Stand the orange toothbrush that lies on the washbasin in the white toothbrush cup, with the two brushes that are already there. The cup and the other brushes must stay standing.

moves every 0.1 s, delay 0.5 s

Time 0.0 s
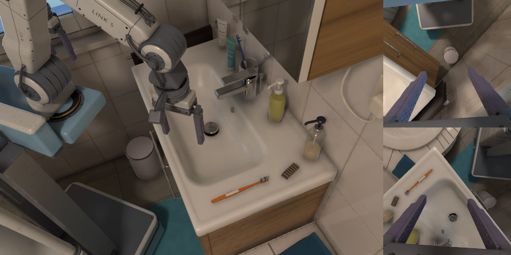C550 R480644363500600500408500539080e421544388 L372653465500600500408500540080e322540443

hold
R501503500
R504508499
R509517499500501500500
R516527498500503500497
R524537496500507501500
R533545495499511501487
R539548493499516501500
R543547493499519501487
R543543493499522502500
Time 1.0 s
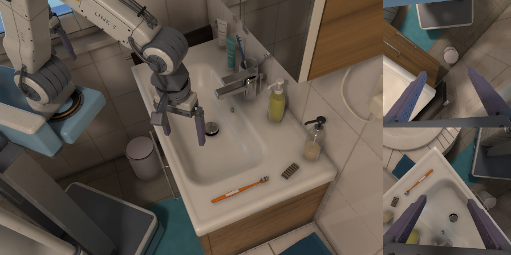C550 R481647363500600500408500540080e424546386 L372653465500600500408500540080e322540443

R542538493498524502489
R539535494498525502500
R537532494498525502494
R534531494498524501500
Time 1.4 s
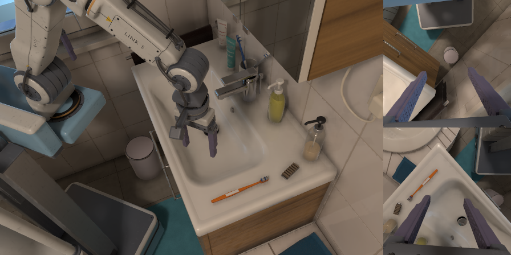C550 R491661362499600499414499551053e439555382 L372653465500600500408500540080e322540443

R532531495498524501500
R526530495498522501500
R519528497498519501500
R513523497498515501500
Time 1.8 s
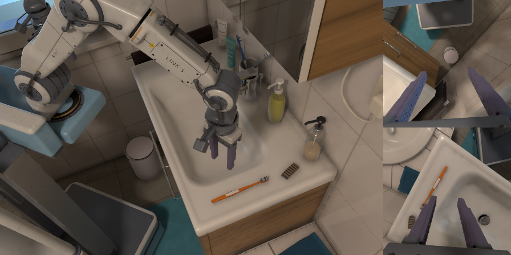C550 R505673361496600498430498571035e452568380 L372653465500600500408500540080e322540443

R507517499498511501500
R504511499
hold
hold
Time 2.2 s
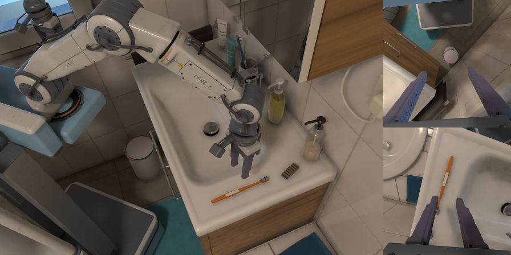C550 R514683360493600498450499587035e461580379 L372653465500600500408500540080e322540443

R500501500
hold
hold
R501503500
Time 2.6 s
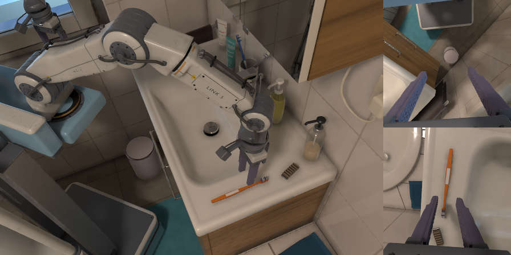C550 R517688359492600497461500592035e463585378 L372653465500600500408500540080e322540443

R502506501500501500500
R504512501
R505517501
R505522501
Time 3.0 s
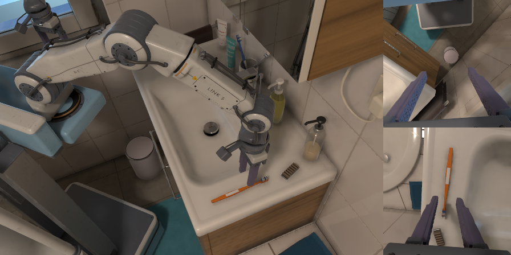C550 R517689359492600497461500592035e463585378 L372653465500600500408500540080e322540443

R504524501
R504523500500501499500
R502520500
R501516500
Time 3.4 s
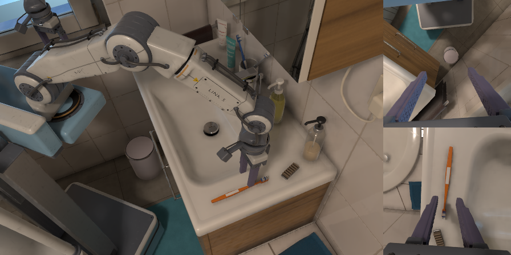C550 R518691359492600497462500592035e464588378 L372653465500600500408500540080e322540443

R500513500500500500500
R500509500
R500506500
hold
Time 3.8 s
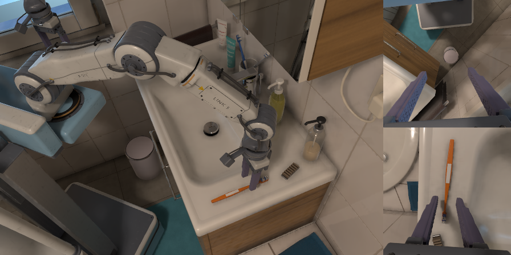C550 R519699360492600497463500593035e466593378 L372653465500600500408500540080e322540443

hold
hold
R500500500500500500465
hold
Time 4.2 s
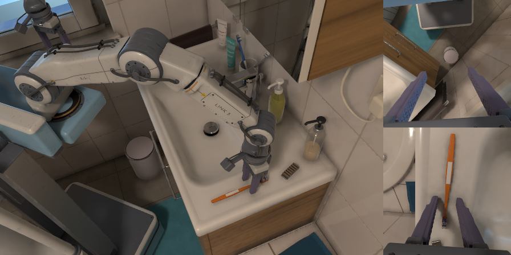C550 R519702360492600497463500593035e467595378 L372653465500600500408500540080e322540443

hold
hold
hold
hold
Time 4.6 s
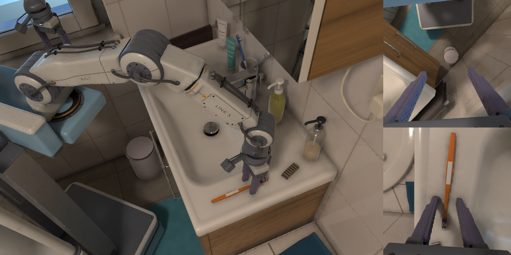C550 R519703360492600497463500593035e467596378 L372653465500600500408500540080e322540443

R499498501
R497494504
R495489507
R492483512501499500500
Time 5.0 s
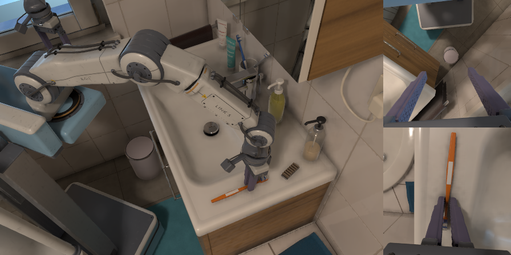C550 R519703360492600497463500593011e467596378 L372653465500600500408500540080e322540443

R485479522502499499500
R479475533
R472473545502499498500
R468473553503499497500
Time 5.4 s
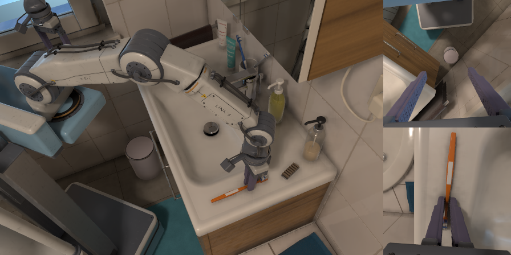C550 R519702360492600497463500593011e467594378 L372653465500600500408500540080e322540443

R465473558503498495500
R465475561503498494500
R466476563502497493500
R467478564502496493500
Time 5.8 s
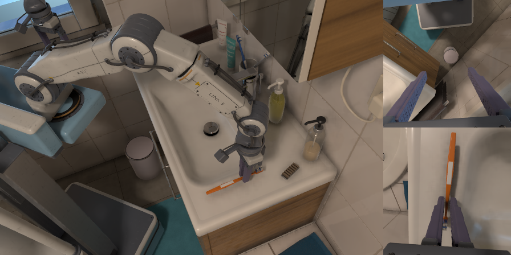C550 R514695367494600498462499592011e463582383 L372653465500600500408500540080e322540443

R470478565502495491500
R472478566502494490500
R475479567503493488500
R478479568503492487500
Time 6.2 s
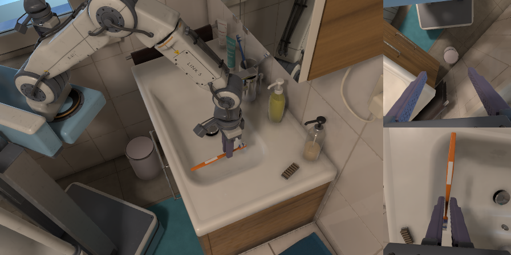C550 R503687385499600501460499592011e454567392 L372653465500600500408500540080e322540443

R482479568504490486500
R487478569504490485500
R494478570505490484500
R502477570506491483500
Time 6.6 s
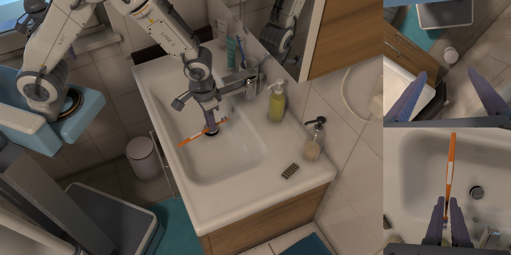C550 R492680405509600503455501589011e443556403 L372653465500600500408500540080e322540443

R513477568507492482500
R524477564508495481500
R537478557509498481500
R545480548509501482500
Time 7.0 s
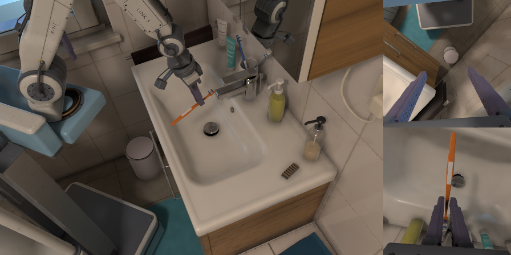C550 R486673429526596510446506584011e432549411 L372653465500600500408500540080e322540443

R547483536509503484500
R544487524508505486500
R535491515506504490500
R526494508504504493500
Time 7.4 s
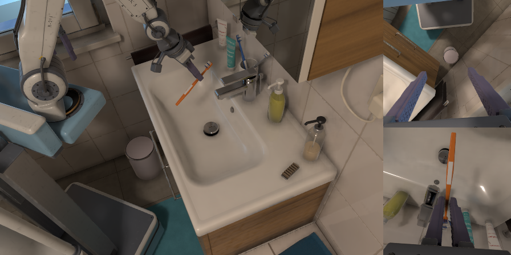C550 R489667447541589519441509581011e428548418 L372653465500600500408500540080e322540443

R515496504502502496500
hold
hold
R501500500500500499500
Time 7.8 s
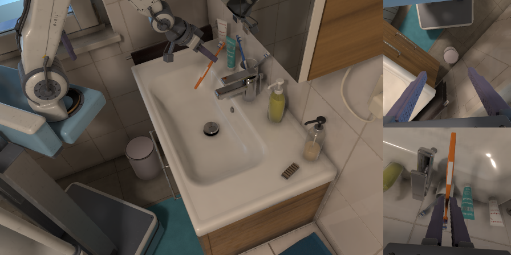C550 R503662459555579526446510583011e431552422 L372653465500600500408500540080e322540443

hold
hold
hold
R501498501501501499500
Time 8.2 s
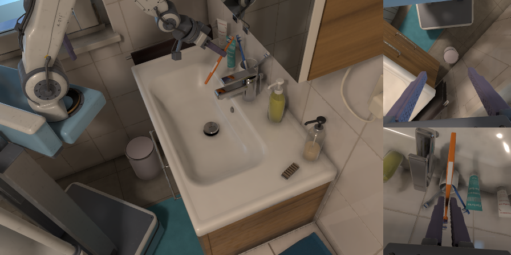C550 R508661461559576527448510585011e433553423 L372653465500600500408500540080e322540443

R503496502502501497500
R507492504504503494500
R510489506505504491500
R514487507507507487500
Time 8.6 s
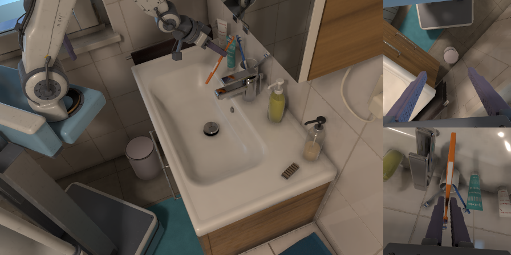C550 R508661461560575527448511585011e433553423 L372653465500600500408500540080e322540443

R516486509508508484500
R518486510509509482500
R519486510510509481500
R520487510510509481500
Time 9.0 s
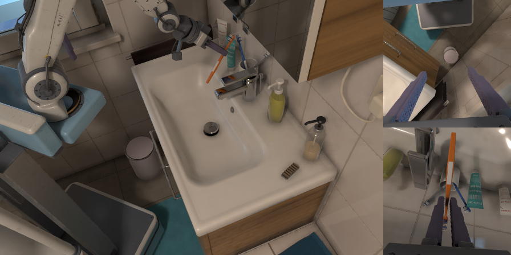C550 R510659462564571528451510587011e433553423 L372653465500600500408500540080e322540443

R520489510510509480500
R521491511510509480500
R521493512510508479500
R522496512510508479500
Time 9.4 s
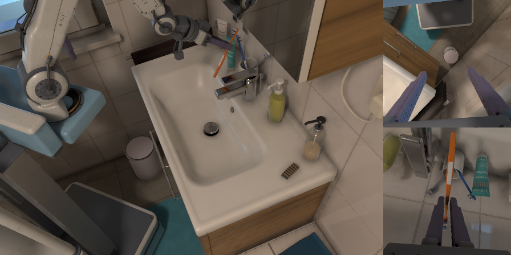C550 R515655465578556528461509592011e434555427 L372653465500600500408500540080e322540443

R521500512509507480500
R516508509507506484500
R511515506505504488500
R505521503503502492500
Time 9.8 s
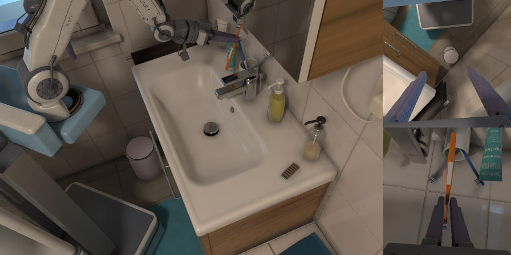C550 R520652468589538526470505595011e439562434 L372653465500600500408500540080e322540443

R501524501
R496524500501500495500
R492522499501500494500
R490520498502500491500
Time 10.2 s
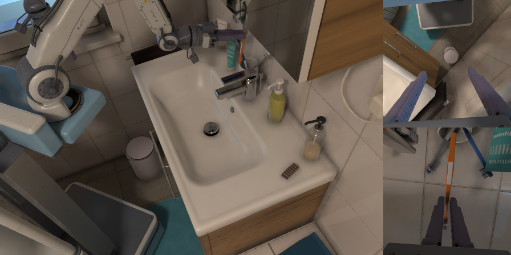C550 R527652472596517522478500598011e445574442 L372653465500600500408500540080e322540443

R489518498502500490500
R490517498503500488500
R491517498503500488500
R493517498503500488500
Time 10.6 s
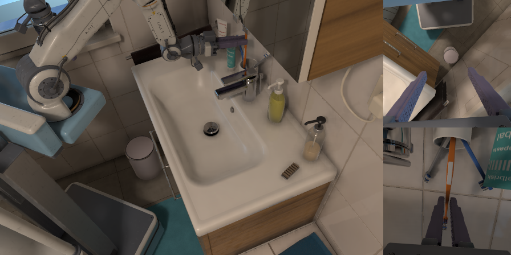C550 R527660472597510521479499598011e449584446 L372653465500600500408500540080e322540443

R495516498502500490500
R497513499502500491500
R498511499501500493500
R499508499501500495500
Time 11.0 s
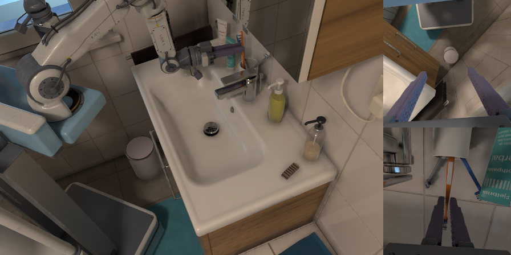C550 R524665472598499521479499598011e452595450 L372653465500600500408500540080e322540443

R499506499
hold
R500502500
hold
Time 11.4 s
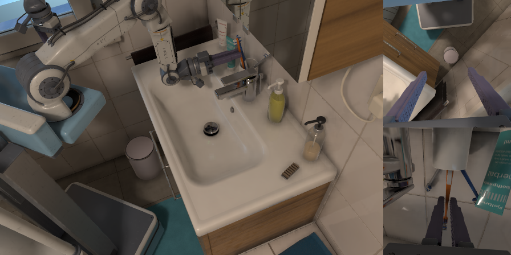C550 R522670471597488521479498598011e454606452 L372653465500600500408500540080e322540443

hold
hold
hold
R500500500500500500515
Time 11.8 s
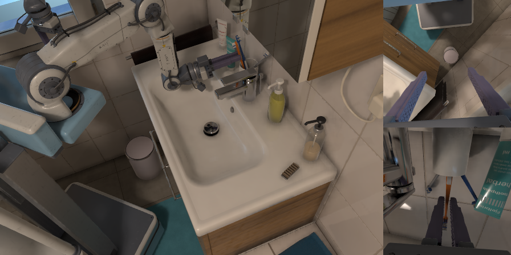C550 R522672471597484521479498598011e454609452 L372653465500600500408500540080e322540443

hold
hold
hold
R498499500
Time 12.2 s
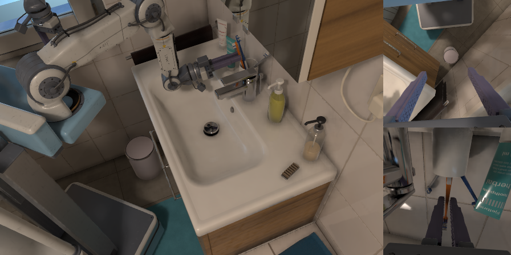C550 R522672471597484521479498598011e454609452 L372653465500600500408500540080e322540443

R496498499
R492496499
R487493498
R479487497
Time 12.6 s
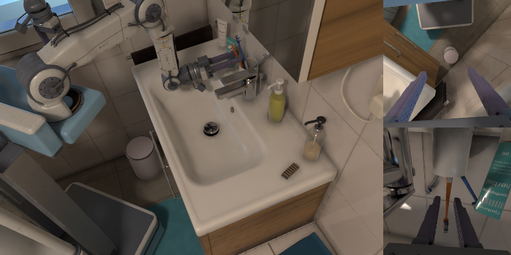C550 R522672471597484521479498598026e454609452 L372653465500600500408500540080e322540443

R470478495
R463469494500500500532
R460460493
R462457494500500499540
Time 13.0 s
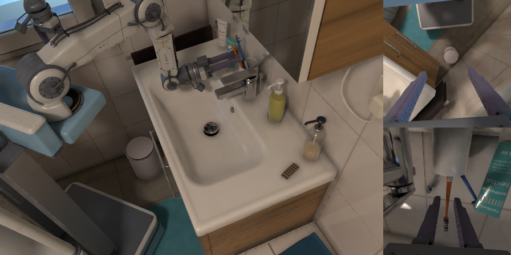C550 R521672471597485521479498598026e453608453 L372653465500600500408500540080e322540443

R467458495500500499520
R475465496500500499509
R482474497
R489483498
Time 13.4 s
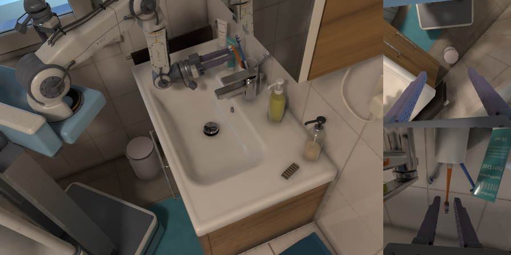C550 R511665469597485521479498598046e449600455 L372653465500600500408500540080e322540443

hold
hold
hold
hold
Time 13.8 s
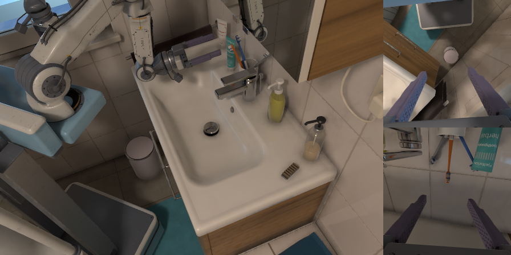C550 R501653467597484521478498598080e442588456 L372653465500600500408500540080e322540443

hold
hold
hold
hold
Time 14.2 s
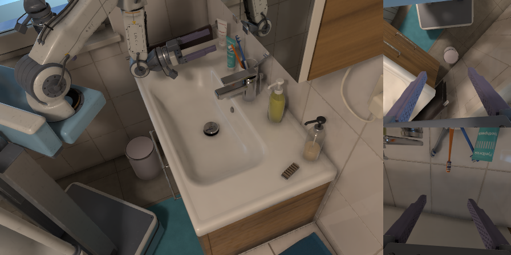C550 R499650466596484521478498598080e441586456 L372653465500600500408500540080e322540443

hold
hold
hold
hold
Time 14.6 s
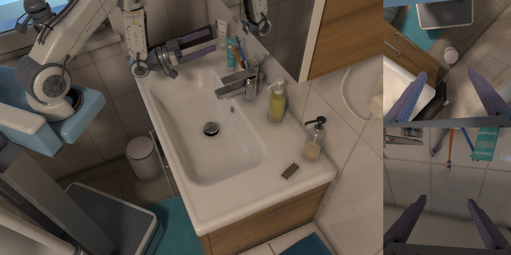C550 R499649466596484521478498598080e441586456 L372653465500600500408500540080e322540443

hold
hold
hold
hold
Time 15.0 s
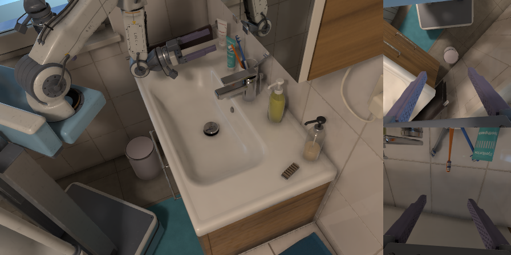C550 R499649466596484521478498598080e441586456 L372653465500600500408500540080e322540443

hold
hold
hold
hold
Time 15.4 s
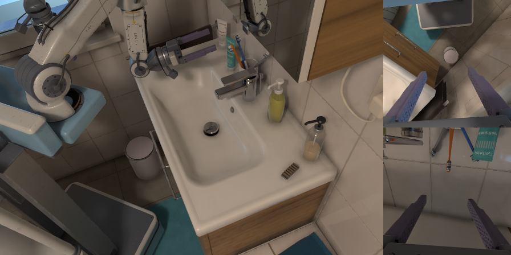C550 R499649466596484521478498598080e441586456 L372653465500600500408500540080e322540443

hold
hold
hold
hold
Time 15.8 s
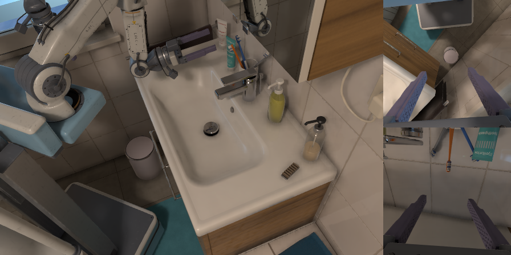C550 R499649466596484521478498598080e441586456 L372653465500600500408500540080e322540443

done
